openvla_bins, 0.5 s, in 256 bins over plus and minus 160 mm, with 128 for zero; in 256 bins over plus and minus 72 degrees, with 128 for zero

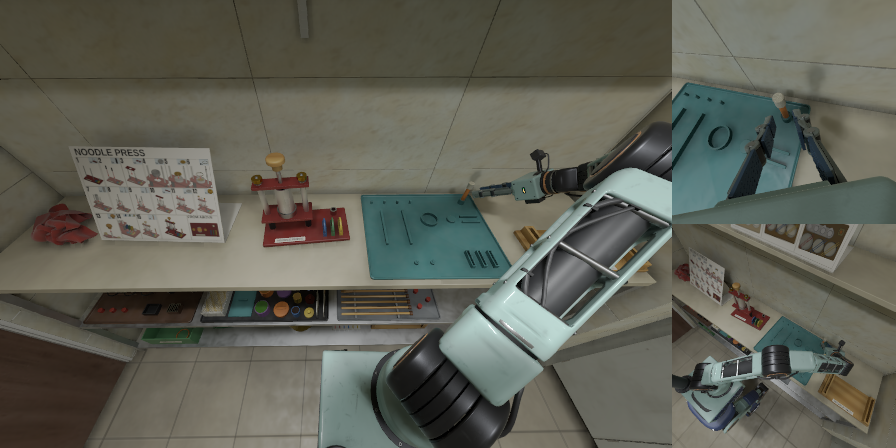R 513 -112 782, -34 -1 94, 87 -37 32, 32. Base. Camera 615, 0 -65 -76

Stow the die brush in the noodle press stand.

127 128 130 128 128 128 59 128 128 128
